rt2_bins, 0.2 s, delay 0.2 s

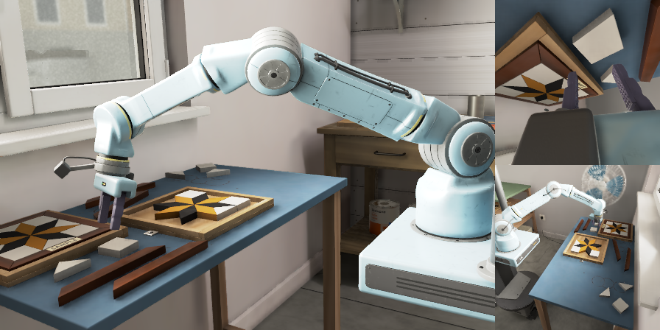R 631 413 843, 8 26 -96, -95 31 0, 47. Camera -136 1040 1146, 54 -81 -22, -84 -55 -4

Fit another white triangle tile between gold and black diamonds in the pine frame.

0 126 159 124 139 127 146 87
